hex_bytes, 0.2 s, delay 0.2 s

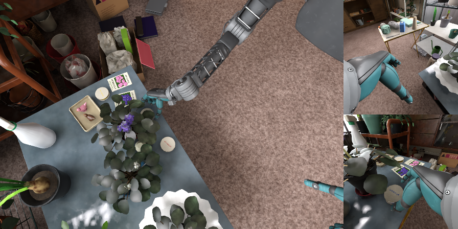R -111 823 319, -37 82 -43, -77 0 64, 51, tips 15 2 125, 15 92 126, 6 44 74, -10 40 66. L 353 527 -49, -41 91 -1, -35 -15 93, 96, tips 15 12 123, 21 -106 124, 4 -106 125, -13 -107 122. Base. Camera 857, -1 94 34, 100 2 0

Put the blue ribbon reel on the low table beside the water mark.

8137FB84380080080075B8007C47FE80082A7FE800800800800800800800800800800800800000800800800800800800800800800800800800800800800
